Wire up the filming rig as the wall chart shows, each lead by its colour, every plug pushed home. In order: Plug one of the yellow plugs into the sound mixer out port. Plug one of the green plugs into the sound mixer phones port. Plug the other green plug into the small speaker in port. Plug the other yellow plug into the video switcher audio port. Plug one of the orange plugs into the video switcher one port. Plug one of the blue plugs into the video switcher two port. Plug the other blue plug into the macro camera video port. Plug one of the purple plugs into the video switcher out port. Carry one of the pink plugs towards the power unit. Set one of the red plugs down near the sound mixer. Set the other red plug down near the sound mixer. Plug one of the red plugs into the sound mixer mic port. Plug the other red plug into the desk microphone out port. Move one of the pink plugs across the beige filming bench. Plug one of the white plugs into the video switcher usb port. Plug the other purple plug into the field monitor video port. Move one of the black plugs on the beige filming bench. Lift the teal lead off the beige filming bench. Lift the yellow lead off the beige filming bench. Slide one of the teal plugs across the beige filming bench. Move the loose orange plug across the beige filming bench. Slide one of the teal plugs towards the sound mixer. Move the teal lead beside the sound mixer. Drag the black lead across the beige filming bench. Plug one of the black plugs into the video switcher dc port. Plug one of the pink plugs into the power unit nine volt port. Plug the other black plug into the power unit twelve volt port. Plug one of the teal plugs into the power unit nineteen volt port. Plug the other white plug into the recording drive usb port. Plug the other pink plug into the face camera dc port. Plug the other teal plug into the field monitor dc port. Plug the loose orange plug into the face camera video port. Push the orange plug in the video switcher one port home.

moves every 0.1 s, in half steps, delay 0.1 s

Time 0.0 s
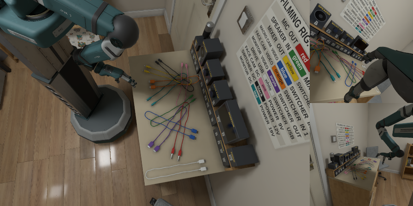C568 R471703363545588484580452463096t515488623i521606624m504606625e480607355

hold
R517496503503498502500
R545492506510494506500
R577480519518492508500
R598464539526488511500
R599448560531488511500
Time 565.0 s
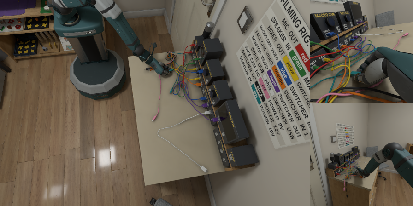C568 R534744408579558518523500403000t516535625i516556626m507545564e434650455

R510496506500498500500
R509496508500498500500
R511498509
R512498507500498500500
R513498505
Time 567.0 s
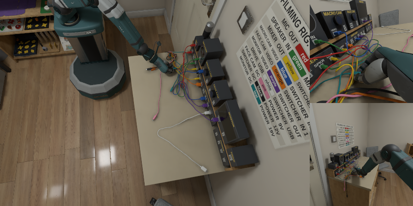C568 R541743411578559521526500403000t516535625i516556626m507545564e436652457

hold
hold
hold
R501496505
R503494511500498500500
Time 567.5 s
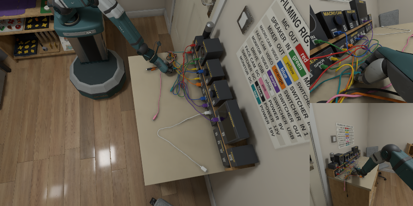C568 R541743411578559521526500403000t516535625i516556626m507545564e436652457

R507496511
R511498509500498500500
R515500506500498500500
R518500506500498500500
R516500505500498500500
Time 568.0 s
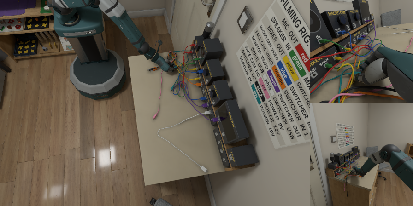C568 R543743414578559522527500404000t516535625i516556626m507545564e436652458

R516498505
R516498505500498500500
R516500505
R509500501
R503500499
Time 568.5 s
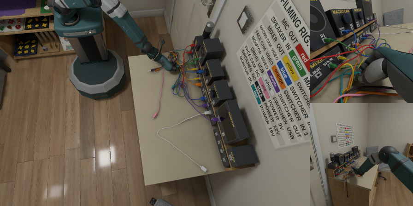C568 R547743415577559523529500404000t516535625i516556626m507545564e438654458

hold
hold
hold
hold
hold
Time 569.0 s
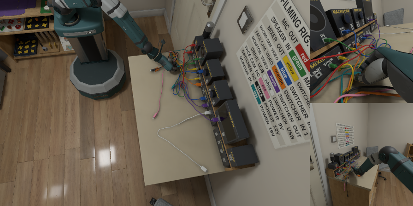C568 R547743415577559523529500404000t516535625i516556626m507545564e438655458

hold
hold
hold
hold
hold
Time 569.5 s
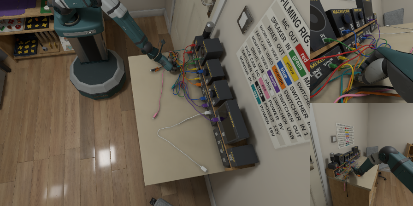C568 R547743415577559523529500404000t516535625i516556626m507545564e438655458

hold
hold
hold
hold
hold
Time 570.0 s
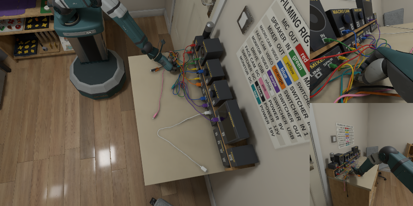C568 R547743415577559523529500404000t516535625i516556626m507545564e438655458

hold
hold
hold
hold
hold
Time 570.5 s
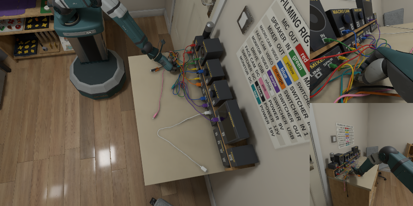C568 R547743415577559523529500404000t516535625i516556626m507545564e438655458

hold
R500504500
R500508500
hold
hold
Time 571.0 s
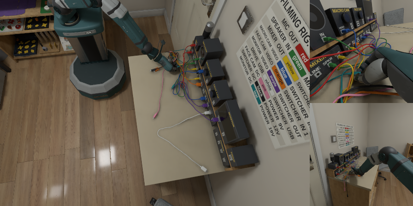C568 R547744415577559523529500404000t516535625i516556626m507545564e439655458

hold
hold
hold
Rt500508497i501492497m500500502
Rt500500499i500502499m500499507
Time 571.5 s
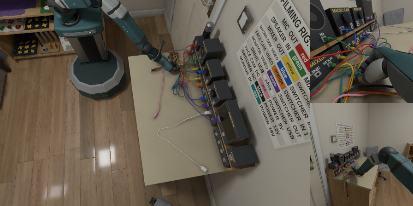C568 R547744415577559523529500404000t516535625i516556626m507545564e439655458

Rt499496499i499508499m499499509
Rt499496499
Rt499496500i499507500m500500505
Rt500496500i499505500m500500502
hold
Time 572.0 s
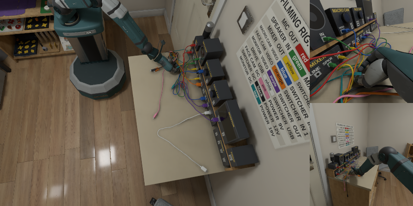C568 R547744415577559523529500404007t515531624i515563625m506544574e439655458

Ri500503500
Rt501501500i500501500
R497500498t501506499i501495499m500500499
R488494497t501512497i501489497m500500497
R481490496500502500500t501515496i502485496
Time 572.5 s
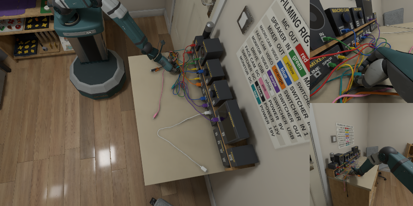C568 R547744415577559523529500404005t515533623i516562624m506544574e439655458

R478486494t501510497i501491497m500500497
R480486495499502502500t501503500i501497500m500500497
R480484495498500503500t500502500i500499500m500500497
R481480493498500508500t500501500i500500501m500500497
R477470491497498512500t500501500m500500497
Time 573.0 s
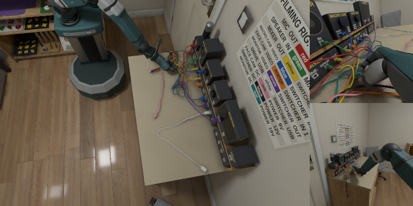C568 R542740413577560522528499404001t515536623i516559624m506544569e435650458

R476462490495496516500t500500501i499500500
R477458489494496518500m500500501
R480466491496496514500m500500502
R489480496499498509500m500500503
Rm500500503
